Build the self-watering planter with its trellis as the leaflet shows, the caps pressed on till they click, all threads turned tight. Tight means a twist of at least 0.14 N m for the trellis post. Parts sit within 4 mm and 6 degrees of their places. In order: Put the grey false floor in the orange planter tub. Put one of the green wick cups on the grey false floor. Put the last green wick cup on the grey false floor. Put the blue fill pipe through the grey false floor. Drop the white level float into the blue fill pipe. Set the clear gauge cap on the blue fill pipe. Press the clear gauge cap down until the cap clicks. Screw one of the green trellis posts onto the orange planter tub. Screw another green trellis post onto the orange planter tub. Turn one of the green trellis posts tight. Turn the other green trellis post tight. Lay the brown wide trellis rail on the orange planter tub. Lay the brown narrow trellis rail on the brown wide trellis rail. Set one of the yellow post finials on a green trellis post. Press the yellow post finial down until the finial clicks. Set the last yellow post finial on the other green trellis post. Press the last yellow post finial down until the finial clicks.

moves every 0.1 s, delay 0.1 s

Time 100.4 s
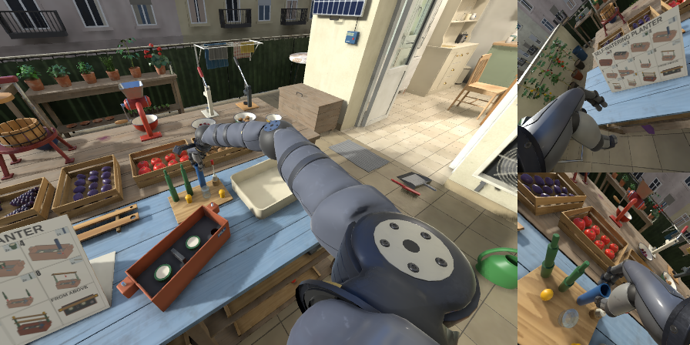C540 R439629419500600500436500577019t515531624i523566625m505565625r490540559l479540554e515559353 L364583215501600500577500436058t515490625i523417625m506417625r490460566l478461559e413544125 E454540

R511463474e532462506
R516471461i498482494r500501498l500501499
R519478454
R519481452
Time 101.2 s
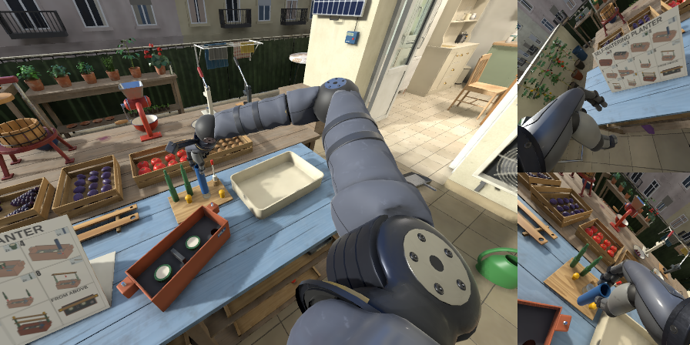C540 R452606384499600501436498577019t515531624i524566625m505566625r490542556l478542551e544537354 L364583215501600500577500436058t515490625i523417625m506417625r490460566l478461559e412544125 E454540

R519492450
R519500451
R517515456
R514529464t502531487r499501500
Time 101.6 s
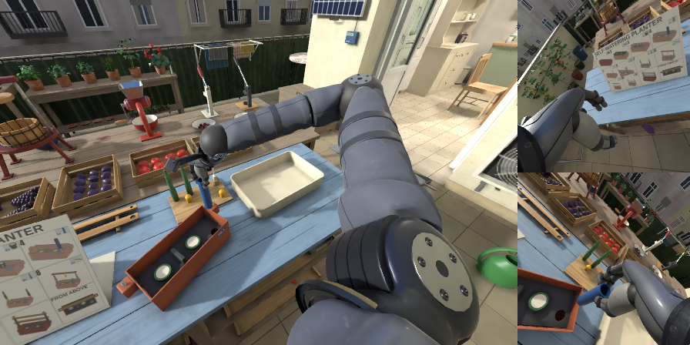C540 R460604362498600502436498577019t515531624i524566625m505566625r490542556l478542551e554534352 L364583215500600500577500436058t515490625i523417625m506417625r490460566l478461559e412544125 E454540

R509535477
R504533489e495519504
R501525496e495517503
R501517499
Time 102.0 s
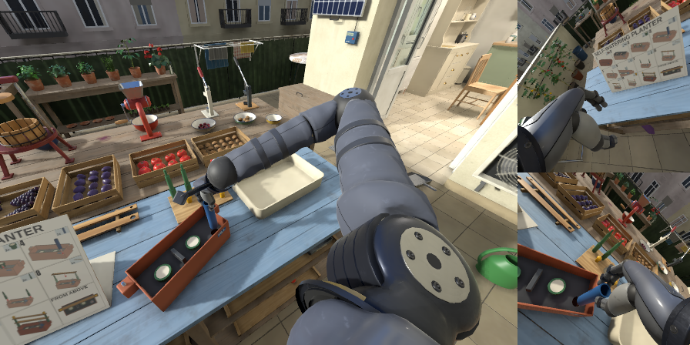C540 R463619353499600501436499577019t514531624i524566625m505566625r489543556l478542551e554542354 L364583215500600500577500436058t515490625i523417625m506417625r490460566l478461559e412544125 E454540

R500510500
R500505500
R500502500
hold
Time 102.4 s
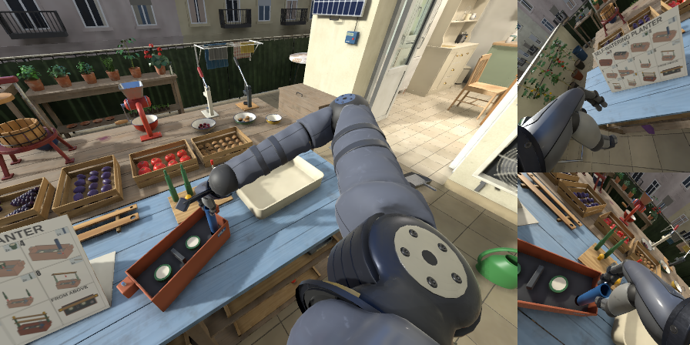C540 R463622353499600501436499577019t514531624i524566625m505566625r489543556l478542551e553545354 L364583215500600500577500436058t515490625i523417625m506417625r490460566l478461559e412544125 E454540

R500500501501500500500
hold
hold
hold
R499502500
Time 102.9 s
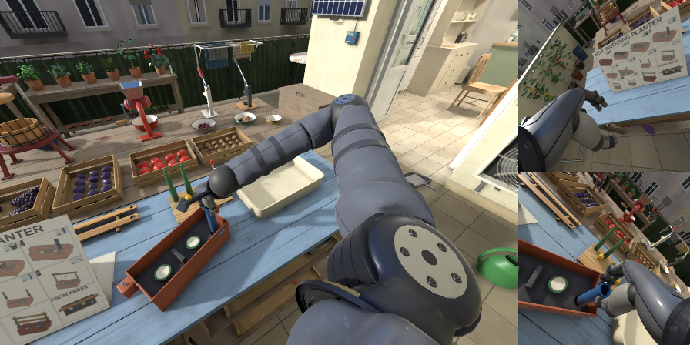C540 R463623354499600502436498577019t514531624i524566625m505566625r489543556l478542551e552545354 L364583215500600500577500436058t515490625i523417625m506417625r490460566l478461559e412544125 E454540

R498504500
R499505500
R499505500
R500505500
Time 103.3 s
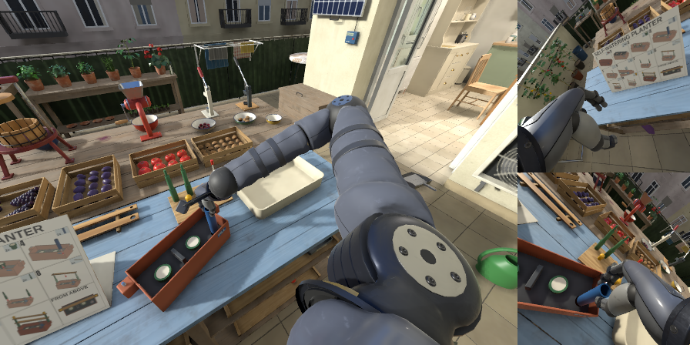C540 R463624354499600502436498577019t514531624i524566625m505566625r489543556l478542551e552546354 L364583215500600500577500436058t515490625i523417625m506417625r490460566l478461559e412544125 E454540

R500505500
R500505500
R500505500
R500505500i497482493m501484493
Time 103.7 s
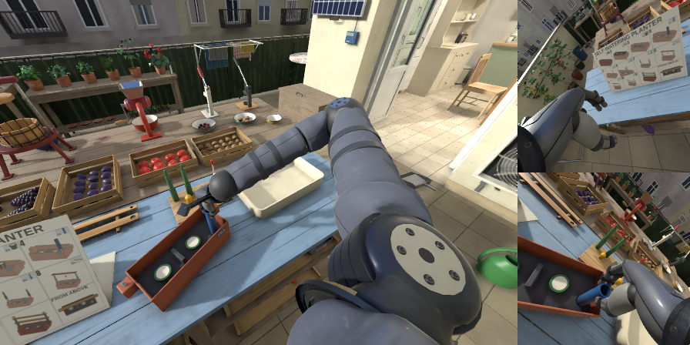C540 R462627354499600502436498577019t514531624i524566625m505566625r489543556l478542551e551547355 L364583215500600500577500436058t515490625i523417625m506417625r490460566l478461559e412544125 E454540

R500505500
R501505500
R501505499
R500505500
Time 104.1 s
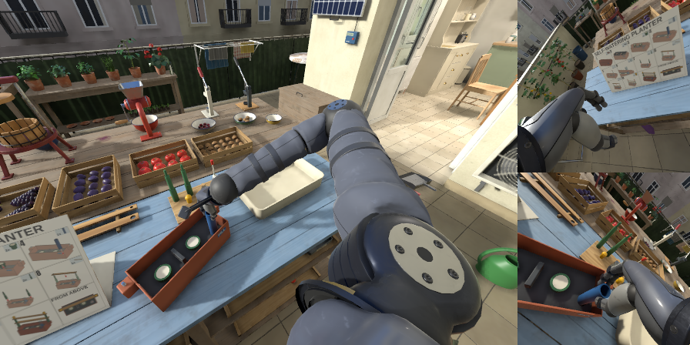C540 R463629354499600502436498577020t514531624i524565625m507566625r489543556l478542551e550548355 L364583215500600500577500436058t515490625i523417625m506417625r490460566l478461559e412544125 E454540

R500505500
R500505500
R501505499
R501505500
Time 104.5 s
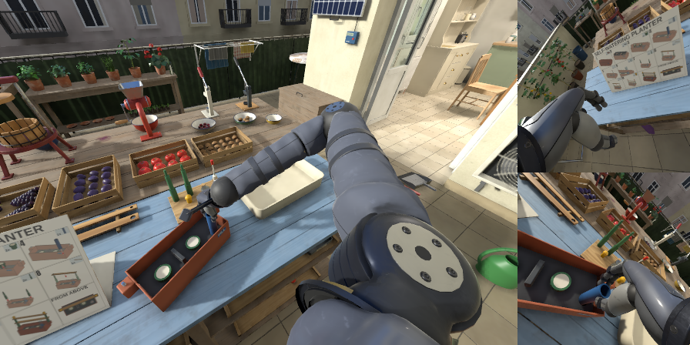C540 R463632354499600502436498577020t514531624i524565625m507566625r489543556l478542551e550549355 L364583215500600500577500436058t515490625i523417625m506417625r490460566l478461559e412544125 E454540

R500504500
R500502500
R500501500t505532487m499485494
hold
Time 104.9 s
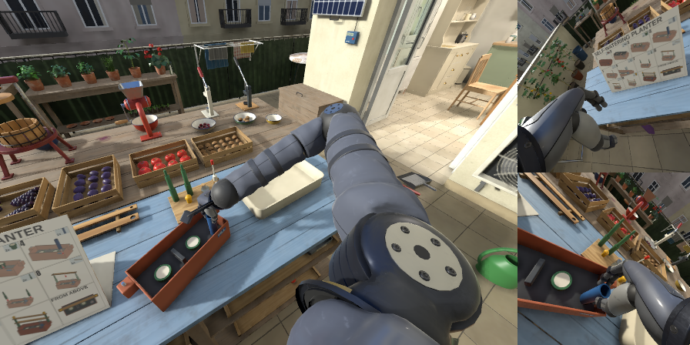C540 R463633353499600502436498577020t514531624i524565625m507566625r489543556l478542551e549550355 L364583215500600500577500436058t515490625i523417625m506417625r490460566l478461559e412544125 E454540

hold
hold
hold
R500501500
R500502500
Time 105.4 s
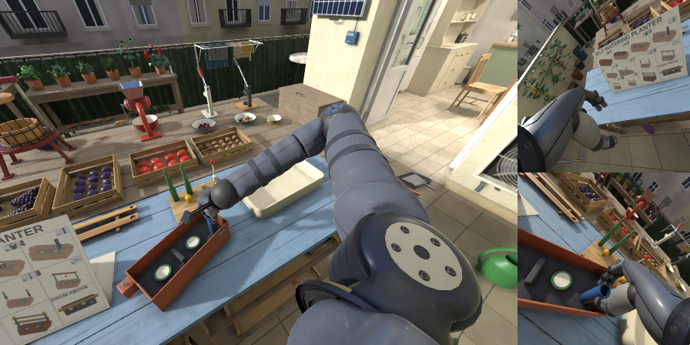C540 R463633354499600502436498577020t514531624i524565625m506565625r489543556l478542551e549550355 L364583215500600500577500436058t515490625i523417625m506417625r490460566l478461559e412544125 E454540

R501504500e497499500
R501504500
R500505500
R500507500
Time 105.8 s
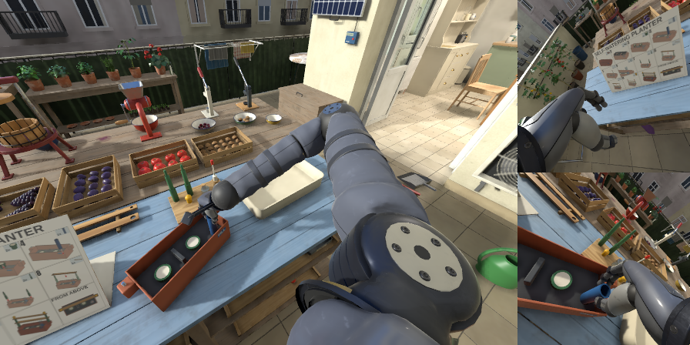C540 R463634354499600502436498577019t514531624i524565625m506565625r489543556l478542551e549550355 L364583215500600500577500436058t515490625i523417625m506417625r490460566l478461559e412544125 E454540

R500500500
hold
hold
hold
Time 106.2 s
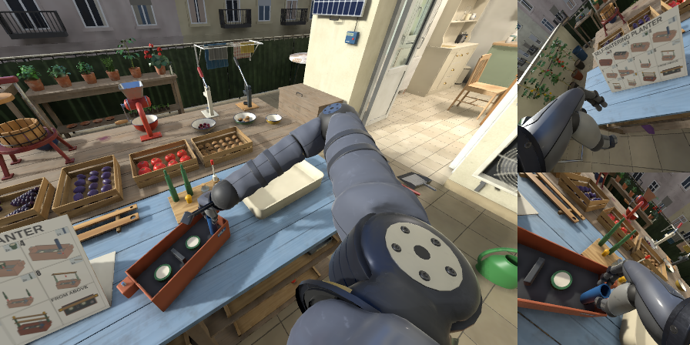C540 R463634354499600502436498577019t514530624i524565625m506565625r489543556l478542551e549550355 L364583215501600500577500436058t515490625i523417625m506417625r490460566l478461559e412544125 E454540

hold
hold
R500493500
R500485500
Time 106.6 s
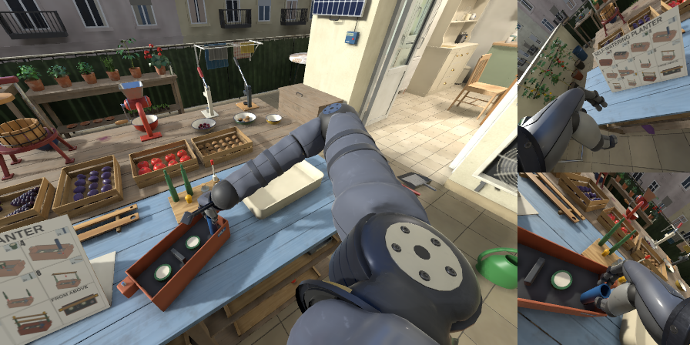C540 R463634354499600502436498577020t514530624i524565625m506565625r489543556l478542551e549550355 L364583215500600500577500436058t515490625i523417625m506417625r490460566l478461559e412544125 E454540

R500481500
R501481500t505532486
R501480500
R501480500499500500500
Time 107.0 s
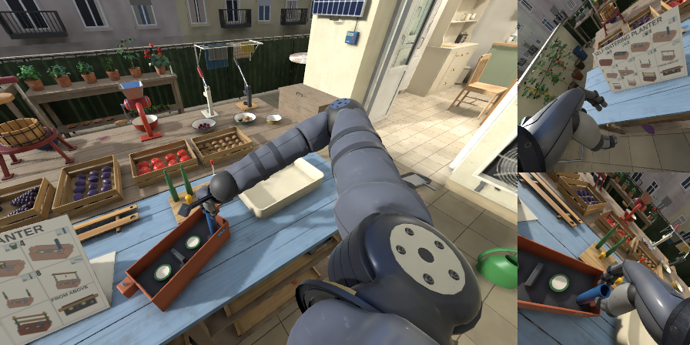C540 R463626354499600502436498577020t515530624i524565625m506565625r489543556l478542551e551547355 L364583215500600500577500436058t515490625i523417625m506417625r490460566l478461559e412544125 E454540

R500485501e506491499
R500492501e501493499
R500502500
R500510500
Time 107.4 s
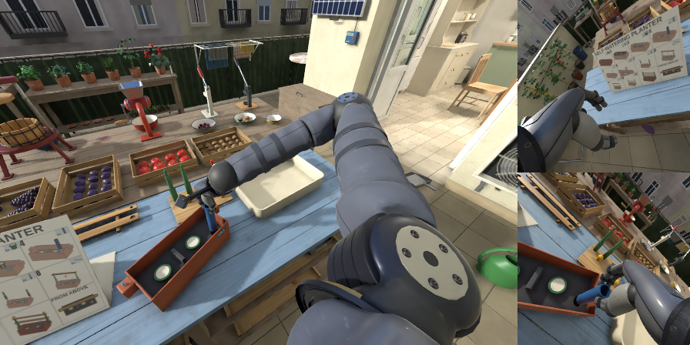C540 R463620354499600501436499577019t515531624i524565625m506565625r489543556l478542551e553544354 L364583215500600500577500436058t515490625i523417625m506417625r490460566l478461559e412544125 E454540

R500509500
R501503500500500501500
R501500500
hold
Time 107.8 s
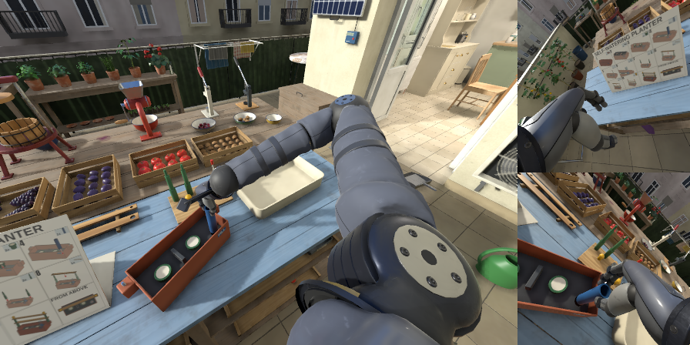C540 R463623354498600501436498577019t515531624i524565625m506565625r489543556l478542551e553545354 L364583215500600500577500436058t515490625i523417625m506417625r490460566l478461559e412544125 E454540

hold
hold
hold
R499502500500500498500
R499504500500500497500
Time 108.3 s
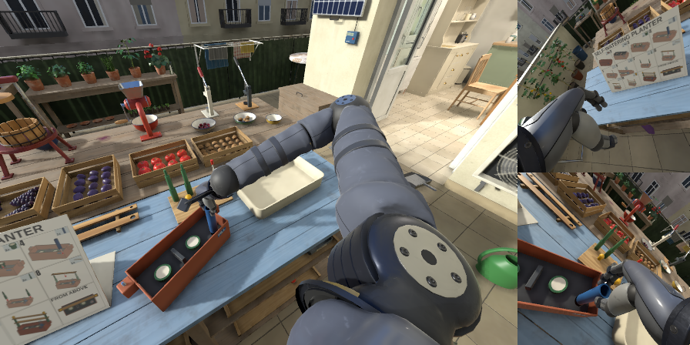C540 R463623354499600501436498577019t515531624i524565625m506565625r489543556l478542551e553545354 L364583215500600500577500436058t515490625i523417625m506417625r490460566l478461559e412544125 E454540

R499505500
R499505500
R500505500
R501506500
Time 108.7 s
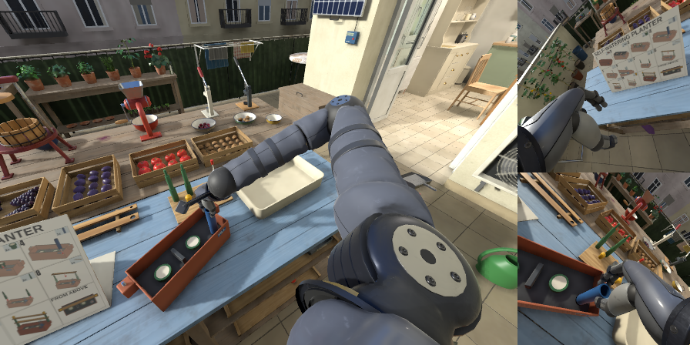C540 R463625354501600501436500577019t515531624i524565625m506565625r489543556l478542551e551546355 L364583215500600500577500436058t515490625i523417625m506417625r490460566l478461559e412544125 E454540

R501506500
R500505500
R499505500
R500505500
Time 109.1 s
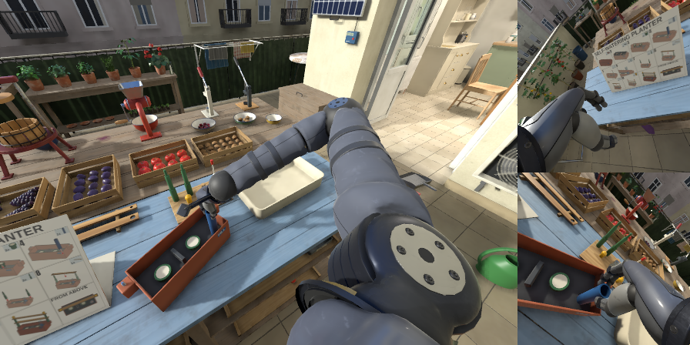C540 R463628354501600501436500577019t515531624i524565625m506565625r489543556l478542551e550547355 L364583215500600500577500436058t515490625i523417625m506417625r490460566l478461559e412544125 E454540

R501505499
R501505499
R500505500
R500505500
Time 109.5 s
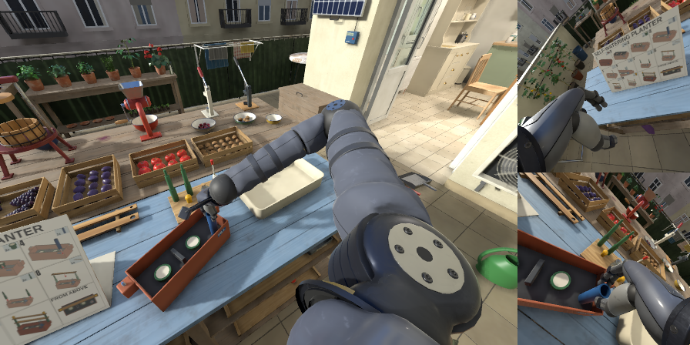C540 R463630354501600501436500577019t515531624i524565625m506565625r489543556l478542551e550548355 L364583215500600500577500436058t515490625i523417625m506417625r490460566l478461559e412544125 E454540

R500505500
R500505500
hold
hold
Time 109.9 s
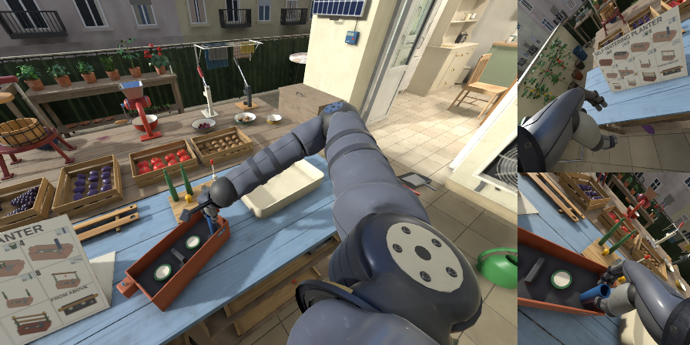C540 R463633354501600501436500577019t515531624i524565625m506565625r489543556l478542551e549549355 L364583215500600500577500436058t515490625i523417625m506417625r490460566l478461559e412544125 E454540

hold
R500500500
hold
R500502501
R500503501e496498500
R501504500
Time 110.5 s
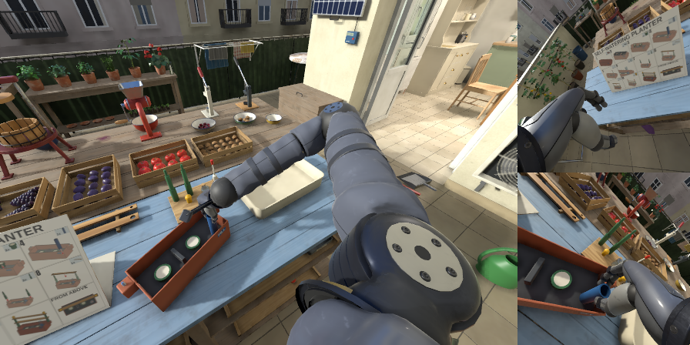C540 R463633354501600501436500577019t515531624i524565625m506565625r489543556l478542551e549550355 L364583215500600500577500436058t515490625i523417625m506417625r490460566l478461559e412544125 E454540

R500504500
R501505499
R500500500
hold
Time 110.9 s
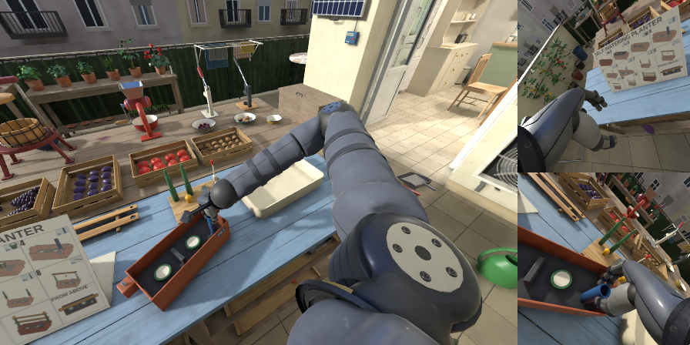C540 R463634354500600501436499577019t515531624i524565625m506565625r489543556l478542551e548550356 L364583215500600500577500436058t515490625i523417625m506417625r490460566l478461559e412544126 E454540

R500500501500500500500
hold
hold
hold
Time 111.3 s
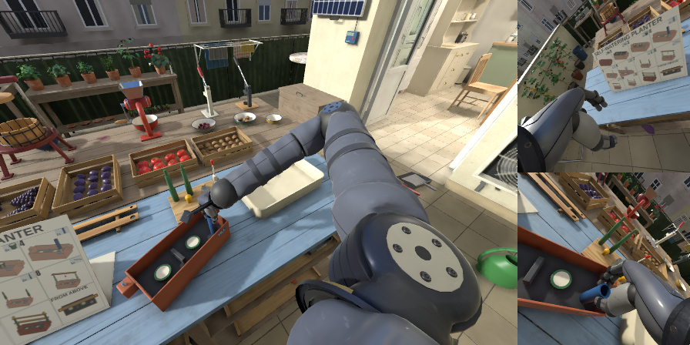C540 R463634354501600501436500577019t515531624i524565625m506565625r489543556l478542551e548549355 L364583215501600500577500436058t515490625i523417625m506417625r490460566l478461559e412544125 E454540

R500493500
R500485500
R500481500
R500481499
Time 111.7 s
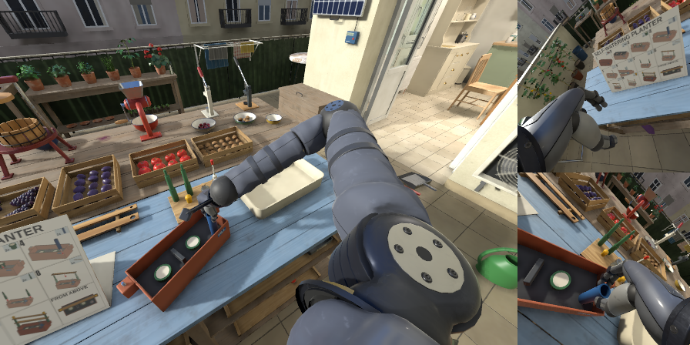C540 R463631354501600501436500577019t515531624i524565625m506565625r489543556l478542551e550548355 L364583215500600500577500436058t515490625i523417625m506417625r490460566l478461559e412544125 E454540

R500480499
R501480499
R501485499e501491498
R500491500
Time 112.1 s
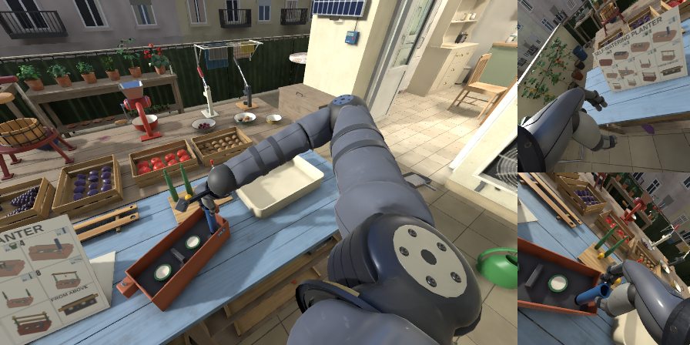C540 R463622354501600501436500577019t515531624i524565625m506565625r489543556l478542551e552545354 L364583215500600500577500436058t515490625i523417625m506417625r490460566l478461559e412544125 E454540

R499502500i496481493m500485493
R500511500
R500509500
R500503500i498482494m500486494
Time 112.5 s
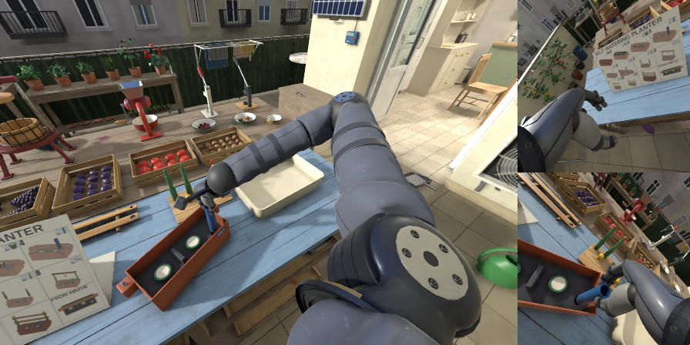C540 R463622354501600501436500577020t515530624i522565625m506565625r489543556l478542551e552544354 L364583215500600500577500436058t515490625i523417625m506417625r490460566l478461559e412544125 E454540

hold
hold
hold
hold
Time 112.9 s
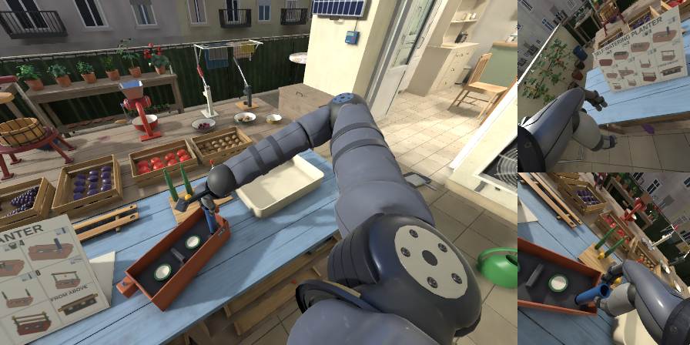C540 R463623354501600501436500577020t516530624i522566625m507565625r489543556l478542551e551544354 L364583215500600500577500436058t515490625i523417625m506417625r490460566l478461559e412544125 E454540

hold
R500502501
R500504502
R500505502t502532486
R500505501
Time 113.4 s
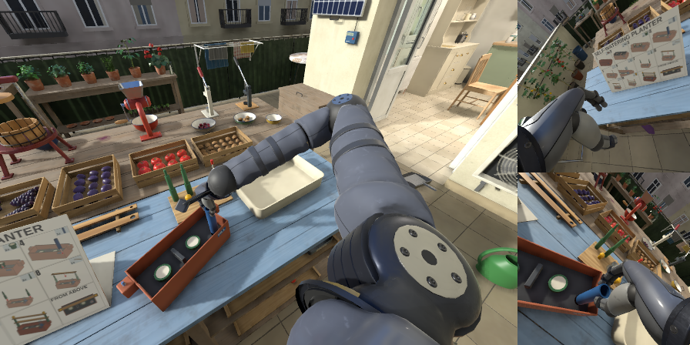C540 R463624354501600501436500577020t516530624i522566625m507565625r489543556l478542551e551545354 L364583215500600500577500436058t515490625i523417625m506417625r490460566l478461559e412544125 E454540

R500505500
R500505500
R500505500
R500505500
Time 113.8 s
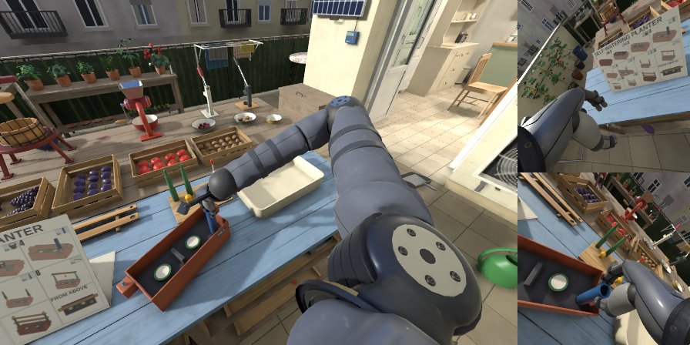C540 R463626354501600501436500577020t515530624i522566625m507565625r489543556l478542551e551546355 L364583215500600500577500436058t515490625i523417625m506417625r490460566l478461559e412544125 E454540

R500505500
R501505500
R501505500
R501506500
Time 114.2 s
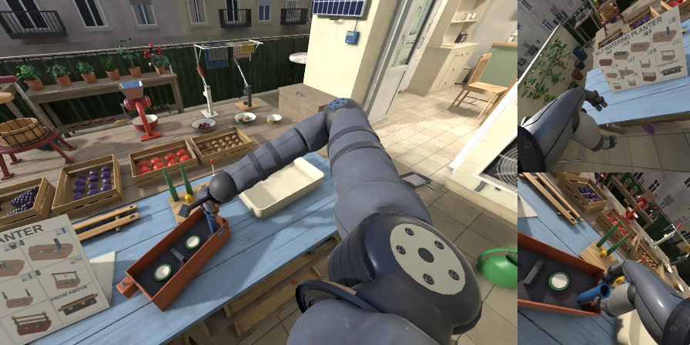C540 R463629354501600501436500577020t515530624i522566625m507565625r489543556l478542551e550547355 L364583215500600500577500436058t515490625i523417625m506417625r490460566l478461559e412544125 E454540

R500506499
R500505499
R500505500
R500505500
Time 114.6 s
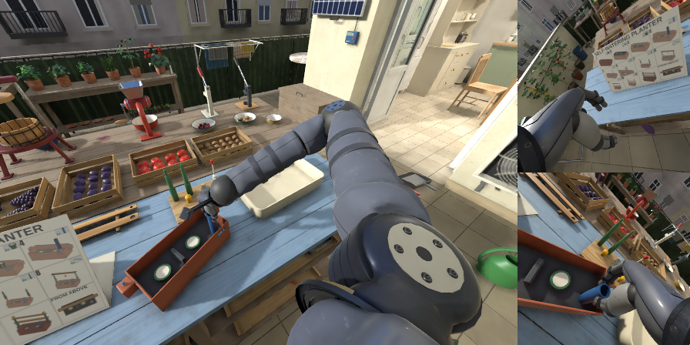C540 R463631354501600501436500577020t515530624i522566625m507565625r489543556l478542551e550549355 L364583215500600500577500436058t515490625i523417625m506417625r490460566l478461559e412544125 E454540

hold
hold
Rt501532487
hold
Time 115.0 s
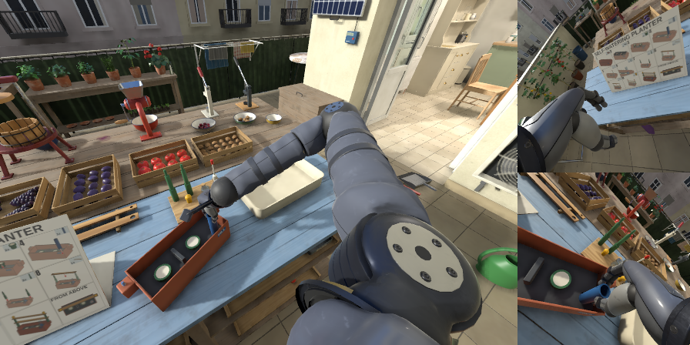C540 R463632354501600501436500577020t515530624i522566625m507565625r489543556l478542551e549549355 L364583215500600500577500436058t515490625i523417625m506417625r490460566l478461559e412544125 E454540

R500500500
R500502500
R500504500
R500505500
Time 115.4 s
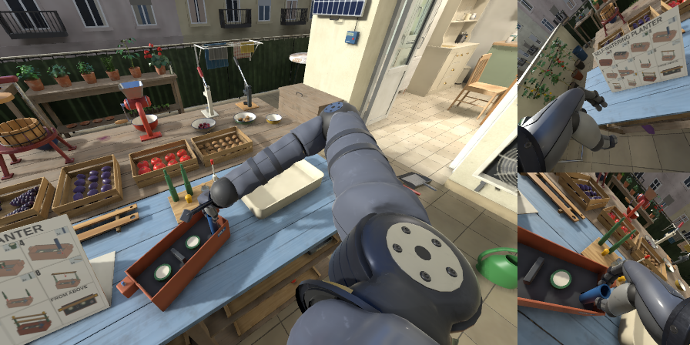C540 R463633354501600501436500577020t513530624i522565625m507565625r489543556l478542551e549549355 L364583215500600500577500436058t515490625i523417625m506417625r490460566l478461559e412544125 E454540

R500505500t504533486i499483494e495500500
R501506500
R501500501
R501499501
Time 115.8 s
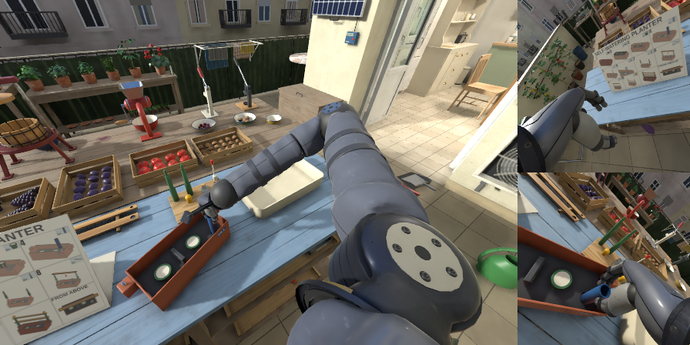C540 R463634354500600501436499577020t513530624i524565625m507565625r489543556l478542551e548550356 L364583215500600500577500436058t515490625i523417625m506417625r490460566l478461559e412544126 E454540

hold
hold
Rt506532486
hold
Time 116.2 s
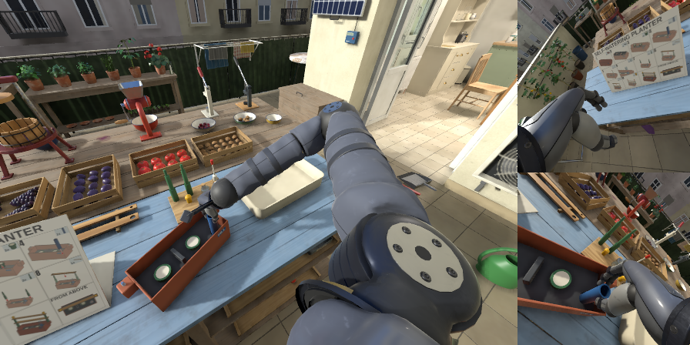C540 R463634354501600501436500577020t513530624i524565625m507566625r489543556l478542551e549549355 L364583215500600500577500436058t515490625i523417625m506417625r490460566l478461559e412544125 E454540

R500497500
R500490500
R500483500
R501481500
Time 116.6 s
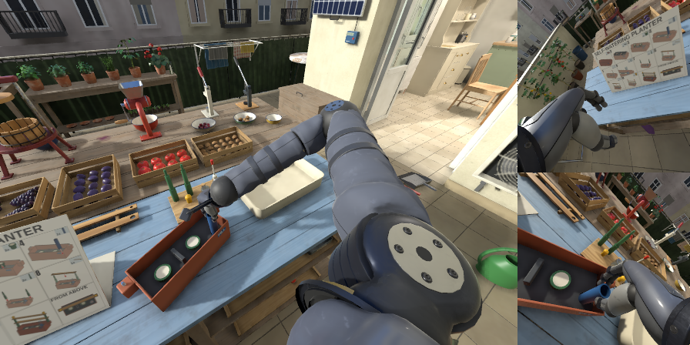C540 R463631354501600501436500577020t514530624i524565625m507566625r489543556l478542551e549548355 L364583215500600500577500436058t515490625i523417625m506417625r490460566l478461559e412544125 E454540

R501480499
R500480499
R499482500501500499500
R500487500
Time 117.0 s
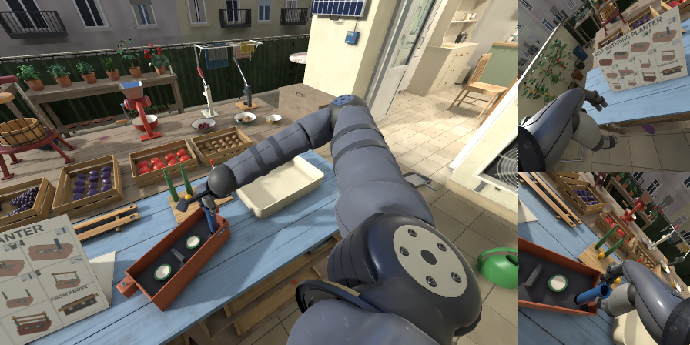C540 R463622354501600501436499577020t514530624i524565625m507566625r489543556l478542551e552545354 L364583215500600500577500436058t515490625i523417625m506417625r490460566l478461559e412544125 E454540

R500496499t506532486m498485493
R500506500
R500510500
R500507500
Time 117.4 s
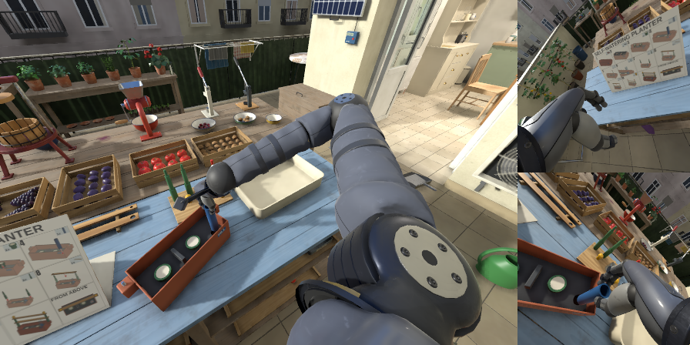C540 R463622354502600502436499577019t516530624i524565625m506565624r489543556l478542551e552545354 L364583215500600500577500436058t515490625i523417625m506417625r490460566l478461559e412544125 E454540

hold
hold
hold
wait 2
R500501501499500501500
